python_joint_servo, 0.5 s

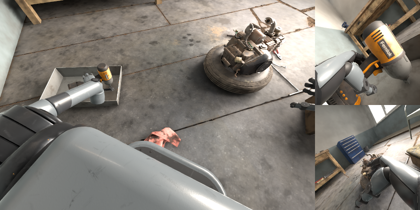R joints -23 78 -2 122 20 4 122, 540 -288 410, 38 86 -33, 92 -38 9, 96, tips 17 -13 122, 29 106 123, 6 107 125, -18 107 121. L joints -8 58 -17 81 150 55 -67, 447 656 83, 31 51 -80, -39 -70 -60, 66, tips 17 -6 124, 27 -89 125, 6 -88 124, -16 -89 121. Torso joints 18. Camera 111 29 757, 46 22 -86, 44 -90 0
right.servo_j([-0.403, 1.363, -0.030, 2.126, 0.351, 0.064, 2.124])
right.gripper.move(0.096)
right.move_thumb(0.017, -0.013, 0.122)
right.move_index(0.029, 0.106, 0.123)
right.move_middle(0.006, 0.107, 0.125)
right.move_ring(-0.018, 0.107, 0.121)
left.servo_j([-0.148, 1.008, -0.290, 1.418, 2.625, 0.960, -1.170])
left.gripper.move(0.066)
left.move_thumb(0.017, -0.006, 0.124)
left.move_index(0.027, -0.089, 0.125)
left.move_middle(0.006, -0.088, 0.124)
left.move_ring(-0.016, -0.089, 0.121)
torso.move(0.018)

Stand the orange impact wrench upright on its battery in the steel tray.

left.gripper.move(0.050)
left.move_thumb(0.017, -0.014, 0.124)
left.move_index(0.027, -0.081, 0.125)
left.move_middle(0.006, -0.079, 0.125)
left.move_ring(-0.016, -0.079, 0.121)
